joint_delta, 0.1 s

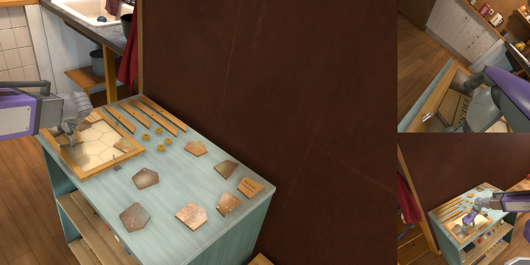R joints -34 69 58 47 -59 -88, 425 410 31, -2 10 -99, -18 98 10, 73, tips 15 -1 123, 24 85 123, 6 91 123, -8 30 72, -17 31 64. Torso joints 696. Base. Camera 339 -550 719, 46 67 -58, 86 -50 10

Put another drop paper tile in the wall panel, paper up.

R497501501500502502510t500496499i500510498m500504500r500501503l499501504
